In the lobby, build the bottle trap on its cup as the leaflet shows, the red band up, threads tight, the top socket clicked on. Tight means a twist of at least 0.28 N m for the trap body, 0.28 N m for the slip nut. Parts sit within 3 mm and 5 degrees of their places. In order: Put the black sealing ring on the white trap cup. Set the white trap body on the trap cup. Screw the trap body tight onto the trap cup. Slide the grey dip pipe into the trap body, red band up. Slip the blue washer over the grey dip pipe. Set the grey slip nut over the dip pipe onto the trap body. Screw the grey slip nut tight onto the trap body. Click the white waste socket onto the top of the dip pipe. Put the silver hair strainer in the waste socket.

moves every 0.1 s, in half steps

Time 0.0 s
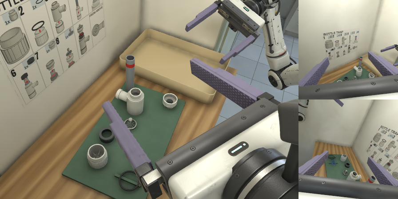C549 R544599390424526440435477573128e632643410 L503560310457528586586483548128e539614234

hold
B505500495
B518500484
B532499472
R494504504 B538499467
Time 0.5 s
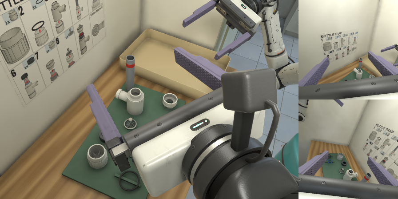C549 R540599396420526445440477576128e630643411 L495560318462528588589483543128e529614239

L496502504 B532499472
L504498500 B517500485
R504496496
hold
hold
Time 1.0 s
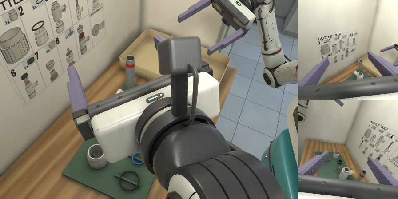C549 R537598400419526448443477579128e628643412 L489560325466528590590483539128e517614246

hold
R500502500
hold
hold
hold
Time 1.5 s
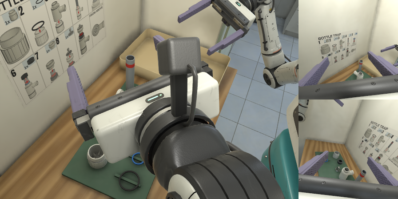C549 R537599400419526448443477579128e628643412 L489560325466528590590483540128e517614246

R500496500515494489460 L489508515509502517460
R498490498528486478460 L479518530519504538460
R489484491536476471460e472382596 L473530534526504552460
R479480484535468467460e454360593 L469536532529500563500
R456480470506464476472e459382563 L474540528529496563500
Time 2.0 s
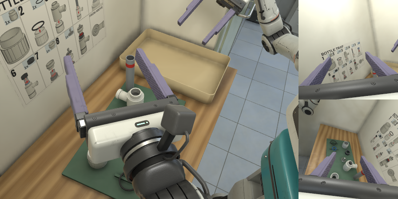C549 R535596398437555445425474560079e622619431 L484566332463499593592511537111e530635245

R431482456468466493500e476426530 L480540524527492558460
R417488455435482513500e480518494 L484542519524486552481
R411494459414500527500e477610456 L485544513521484544500
R407504464405516531500e482656422 L487546509517484535500
R406510470408530525500 L488550503512484527500
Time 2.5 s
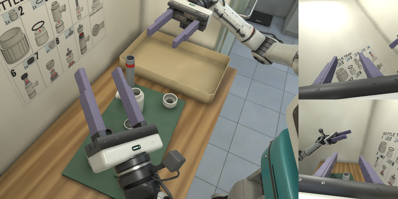C549 R510594386439497420420502561070e615628426 L479580337461460583573542554070e549653243

R414516477417544515500 L487558487511488513500
R425522488423552508500 L484560469518496495500
R438528497434556499500 L479558456537506465500
R448532502446554492500 L472552452557512438500
R460532503459546489500 L469548459560512431500
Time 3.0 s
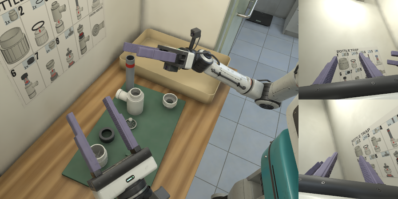C549 R493600383414461466451541577070e619656396 L474595328450449570579507561070e566661247

R468528501469536487500 L466546471554508432500
R470526498477530484500e499446588 L467544481545500437500
R472532496483528481500e473428608 L473544490535488445500
R473546492494528471500e453434587 L479544492520476453500
R471558484511522459500e436438569 L485550491497466462500
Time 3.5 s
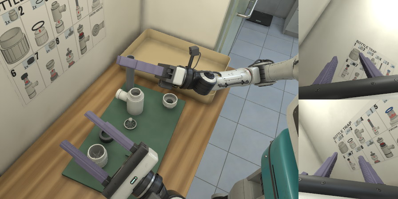C549 R484611381403477503488561578070e615644413 L465609323418465545557441558070e572662246

R472568478522516448500e427440556 L493556489477460466500
R478572474529508442500 L499566488459462463500
R486570469531500436500 L503570486447468456500
R499568462530492432500 L509574485440480449500
R516560453530484430500 L515576485434494443500
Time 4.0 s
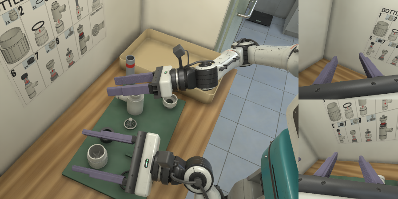C549 R480629372406533506517534592070e593629423 L467627320404517523516463592070e562659248

R540550449532474430500 L525580488433510434500e440466547
R560540451532468432500 L533576489437522433500e438460549
R567530463526470446500 L537558493450526442500e447462540
R558522479519478463500 L531538494467520457500
R533512491508488481500 L518520497486510477500
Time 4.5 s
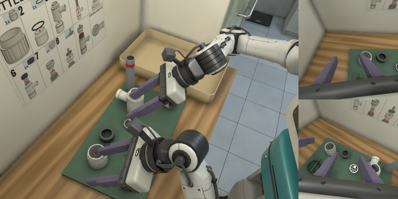C549 R494638363430571500504504600070e578618423 L474642318429568519523498597070e548650259

R510504497
R500500500500500498500 L500502498500500498500
hold
hold
L512508501498504500508
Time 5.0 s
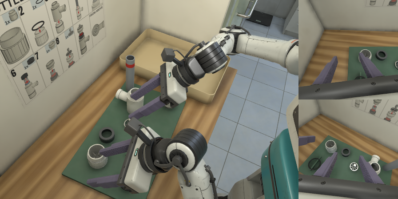C549 R495638362432573499503503600070e577617423 L475643317432571519525498597070e547649260

L528520502498510498500
L548540504496518494500
L568554507495526492500
L576558508495530492500e529526442
L574556506496528494500e514514431
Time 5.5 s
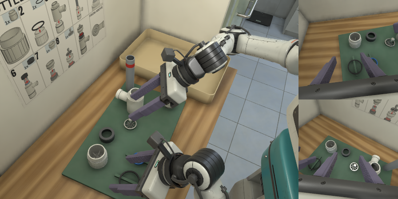C549 R495638362432573499503504600070e577617423 L492656319441575530545500589078e554655250

L556544504496520494500e501504442
L536528503498514494500e499500468
L518512501
hold
hold
hold
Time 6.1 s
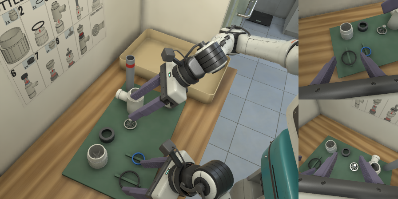C549 R495638362432573499503504600070e577617423 L499661319446577534553500585078e555656241

L494512504498500500500
L487526507
L483536509
L481542511
L483536511
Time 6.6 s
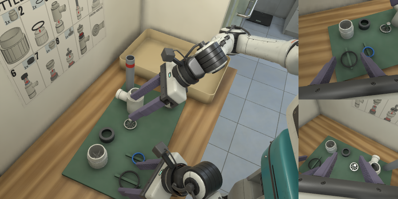C549 R495638362432573499503504600070e577617423 L496667321446578533553500585078e555656240

L487528509
L494514504
L498504500
hold
L500500500500500500460
L500500500500500500460
L500500500500500500460
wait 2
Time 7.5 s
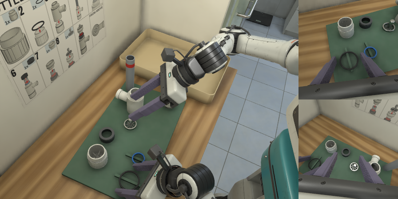C549 R495638362432573499503504600070e577617423 L493672322446577533553500585078e556657240

hold
hold
L500498500500500500460
L500498500500500500467
hold
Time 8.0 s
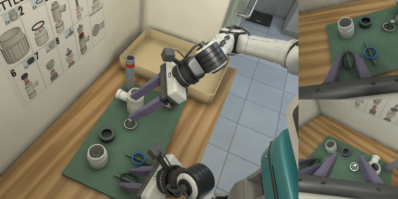C549 R495638362432573499503504600070e577617423 L493672322446577533553500585033e556656240

hold
L500500500500500500492
L500498500
L500488500
L500472502e495496514
L496450504e482490525
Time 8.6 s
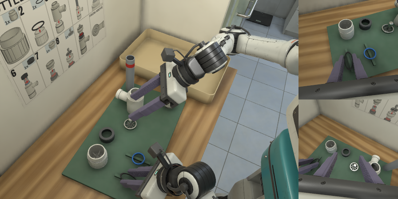C549 R495638362432573499503504600070e577617423 L493669323446577533553500585027e555656241

L489434507e461480531
R500502500 L472434522e437462529
L451446534e435452533
L441472541e453462536
R500500500 L440496543e471474534
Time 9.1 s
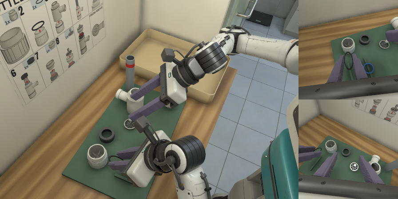C549 R495638362432573499503504600070e577617423 L485655328446578533552501585027e541646251

L455512533e488486521
L475518516
L490512505
hold
hold
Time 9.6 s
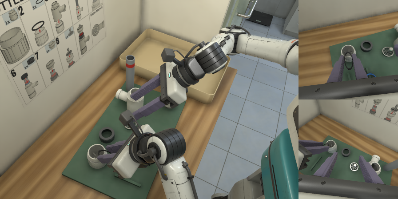C549 R495638362432573499503504600070e577617423 L477657334446577533553500585027e540644254

hold
hold
hold
hold
L498498502505500508500
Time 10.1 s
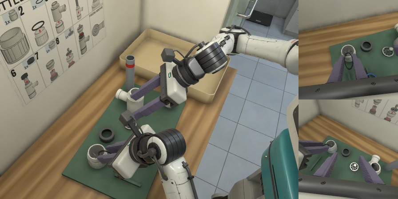C549 R495638362432573499503504600070e577617423 L477657334446577533553500585027e540645254

L494498506509500515500
L477500514511500517500
L460504525509500517500
L462506525505500510500
L474504518
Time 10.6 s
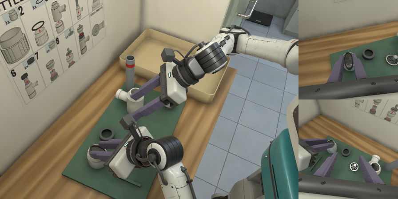C549 R495638362432573499503504600070e577617423 L470658339436567538552501585027e541646252

L487506509
L496508502500500500540
L500504500500500500540
L500502500500500500540
L500500500502500500540
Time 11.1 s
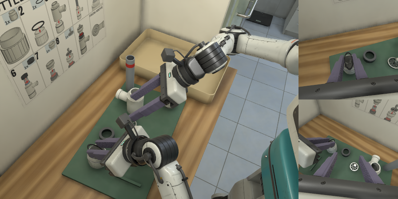C549 R495638362432573499503504600070e577617423 L468659340436567538552501585033e541646252

L502500500500500500539
hold
hold
hold
hold
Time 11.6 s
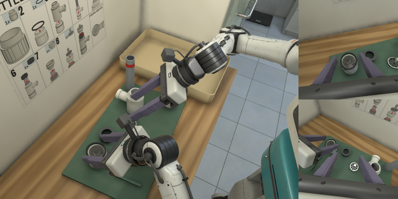C549 R495638362432573499503504600070e577617423 L468659340436567538552501585072e541646252

L500494500
L500488500
L500488500e502502504
L500492498
hold
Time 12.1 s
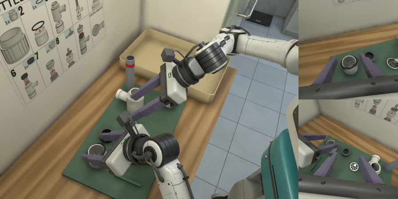C549 R495638362432573499503504600070e577617423 L469657340436567538552501585072e541646253

L500498500
hold
hold
hold
L510500495502500500460
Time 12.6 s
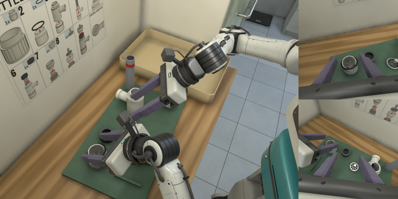C549 R495638362432573499503504600070e577617423 L469656339436567538552501585072e540646253

L519500489502500500460
L521500486500500500460
L519500485
L513502491
L504502498500500500460
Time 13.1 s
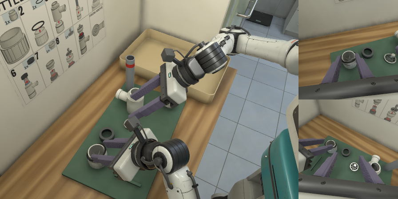C549 R495638362432573499503504600070e577617423 L473656336436566539552500585034e543648250

L500504502500500500480
L496510502500500500522
L489510507
L481508511
L479502514
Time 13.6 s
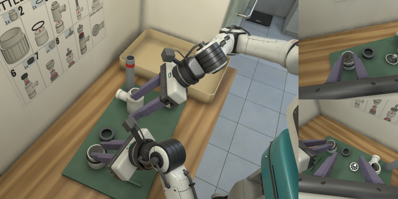C549 R495638362432573499503504600070e577617423 L471658338436566539552501585042e542647251

L481500513
hold
L496500502
L500506500
L500512500
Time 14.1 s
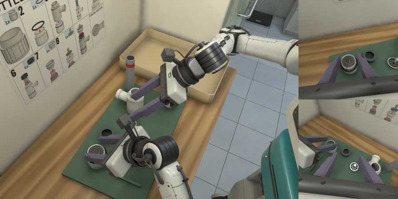C549 R495638362432573499503504600070e577617423 L469659340436566539552500585054e541646252

L500516500
L500514500500500500518
L500510500
hold
hold
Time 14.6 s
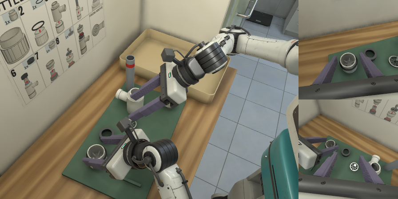C549 R495638362432573499503504600070e577617423 L469662340436566539552500585072e542647251

hold
hold
R493488509500502500500 L511488493e504504500
R482474521500504500500 L523476488500502500488e506506496
R471454534500506498500 L543460491
R460434547502508496500 L556448502500506500500
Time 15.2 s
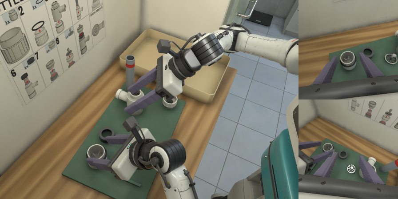C549 R493634365432573501505504600070e575614423 L472658338436566539553500585072e543648251

R453426556502510496500 L557456543504514504500
R453424556500510498500 L552472582506522506500
R453424558502510498500 L546480598507526507500e503494540
R453424558502512498500 L546480600507528507500e507494543
R453424554502512498500 L548480600507528507500e489482533
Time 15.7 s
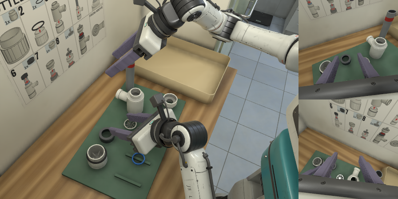C549 R479611382435576509515502599070e566602421 L488648358443561555569500572060e543647259

R456430553502510498500 L546478600509526507500e478472528
R467448539502508498500 L546480596509526507500e474466526
R480466524 L543484590508526505500e472464526
R491484513 L533488567506520504500e474466520
L521492542504512502500e477472508
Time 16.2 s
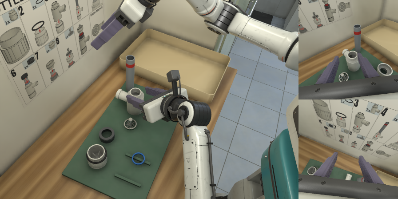C549 R471599392437577513521500598070e561594418 L500644382453554570583500555060e537638266

L510494521e486482503
hold
hold
hold
L496510506
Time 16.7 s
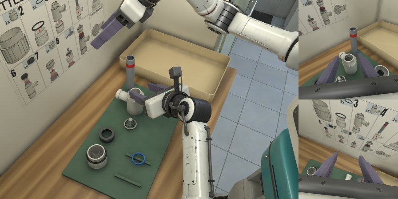C549 R471599392437577513521500598070e561594418 L501643385455553572585500553060e535635267

L489522515
L486532521500502500500
L484534525
L484530523e499492512
L489522517e489484507
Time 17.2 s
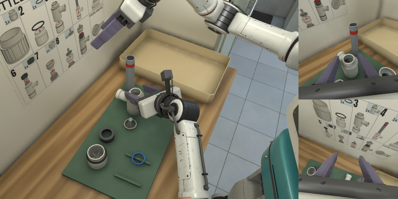C549 R471599392437577513521500598070e561594418 L497651391456553572585500552060e535634270

L495512510e490488501
L498504502
hold
L500500500500500500460
L500500500500500500460
L500500500500500500460
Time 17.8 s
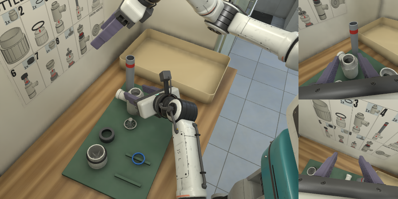C549 R471599392437577513521500598070e561594418 L497652392456553572585500552060e534633270

hold
L500500500500500500460
L500500500500500500490
L500498500500500500490
L498484498500498500490
L496464496500496500500
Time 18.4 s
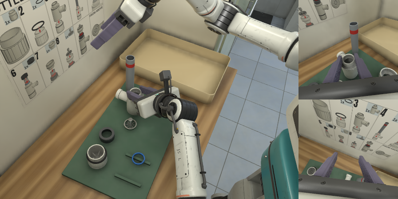C549 R471599392437577513521500598070e561594418 L496651392455553572585500553040e534633270

L491436485500488500500
L482418468500476500500
L468426445500470502500
L458446424500468502500e489496485
L447470407500468500500e492508469
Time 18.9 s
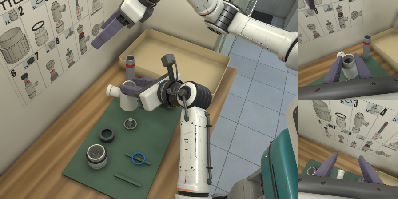C549 R471599392437577513521500598070e561594418 L490633380441553561572500570040e531628270

L446492401500468500500
L444500399500468500500
L444504397500468500500
L448506400500470500500
L451510408500472500500e501514464
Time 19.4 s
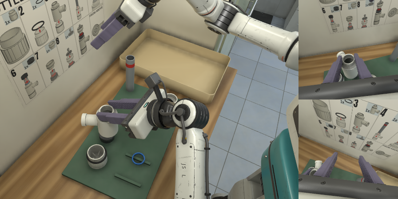C549 R471599392437577513521500598070e561594418 L476632355427553543551500586040e528631258

L463512433498478500500
L479516458498484500500
L489508481
L498504496
L500500500
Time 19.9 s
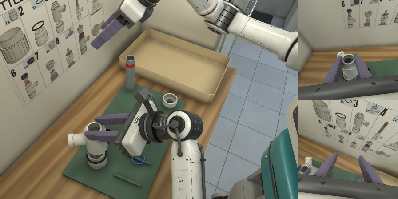C549 R471599392437577513521500598070e561594418 L469635342421553531537500593040e529633254

hold
L500500498
L497504490
L493508481502500502500
L495510486
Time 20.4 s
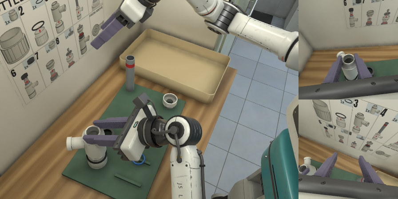C549 R471599392437577513521500598070e561594418 L469636339421553532537500593040e529634251

L498512496
R500500500 L500512502
L500514500
L500510500
hold
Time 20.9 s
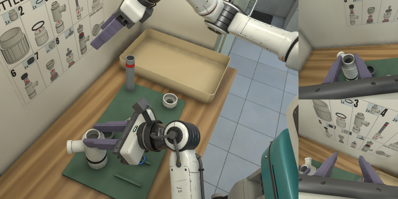C549 R471599392437577513521500598070e561594418 L468640339421552532537500593040e530635250

hold
L500500500500500500517
hold
hold
hold
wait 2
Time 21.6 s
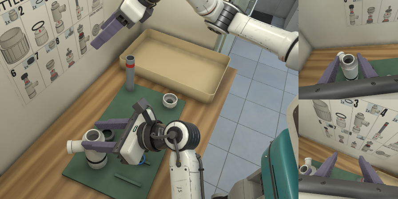C549 R471599392437577513521500598070e561594418 L468640339421552532537500593057e530635250

R500502498500502500503 L502498498
R499508488498502496500 L512492495
R498518472497502490500 L527488490500500500526
R498532450495504482500 L543498483500498500500
R498546428492504473503e459484457 L552516480502496504500
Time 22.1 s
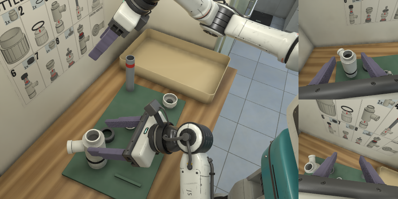C549 R470605383446583512523501597073e556593413 L476639336420552531536500593083e531637248

R499552418490504469500e459468455 L537550487501492508500
R499554416492506469500e460462451 L520584498503490510500
R499554414492506469500e457472438 L510598501503488510500
R499552412490506469500e458486428 L508590501503490510500
R499552412490506469500 L510566501504492506500
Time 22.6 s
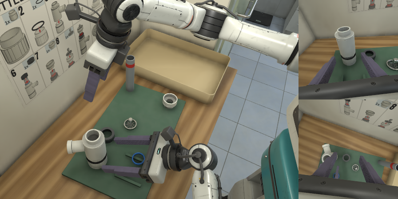C549 R470620359474596507529501596073e544586397 L481661335413543525527500596083e541647245

R499554414490506469500 L506544500502494504500
R499550416490506471500 L502520500
R498546424492504473500
R498532444493504481500
R499522464495504490500
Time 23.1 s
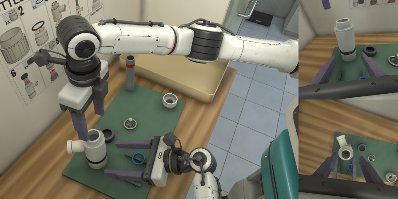C549 R470631340498600501533500594073e536585372 L481665335412542523525500597083e543649246

R499522484
R498528496500500498500
R498546502
R500558500
R500550502
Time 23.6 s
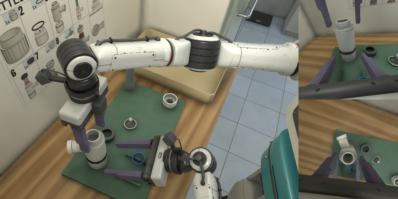C549 R470643338501600500534500594073e536590369 L481665335412542523525500597083e543649246

R500532502
R500516500
hold
hold
hold
L486508505
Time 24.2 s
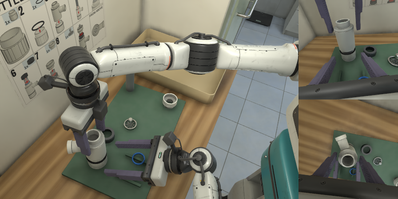C549 R470646338500600500534500594073e536593370 L481664335412542523525500597083e543649246

R500500498500500502500 L471516508
R498500498 L457520511
L451524514
L455522512
L465516507
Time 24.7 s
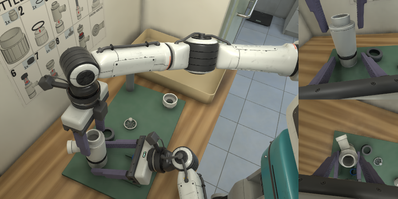C549 R470646338499600500534500594073e536593371 L470670338412542523525500597083e541647249

L484508505
L496502502
hold
R500500500500500500482 L500500500500500500460
L500500500500500500460
L500500500500500500460
